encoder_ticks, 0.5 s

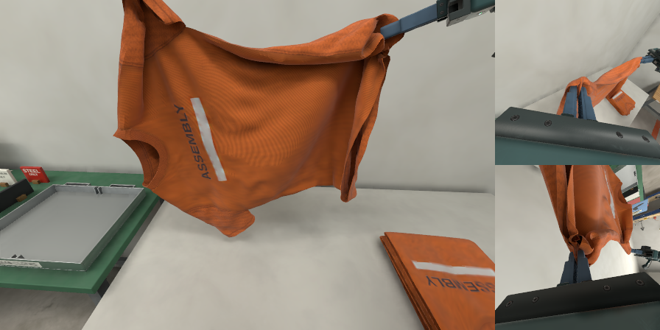R joints 143 50 -120 73 -23 56 -40, 565 -224 1434, 54 75 -38, -81 58 0, 4. L joints 135 47 -94 63 -49 69 -20, 560 245 1503, 64 -65 -42, -71 -70 0, 5. Torso joints 458. Base. Head 3 30. Camera 120 5 1411, 86 5 -50, 5 -100 0
3671,2617,684,2878,1789,2681,1590,4,3589,2582,979,2761,1488,2830,1818,5,458,0,0,2048,2083,2389

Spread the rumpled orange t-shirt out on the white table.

3671,2617,684,2878,1789,2681,1590,0,3589,2583,980,2761,1488,2830,1817,0,458,0,0,2048,2083,2389
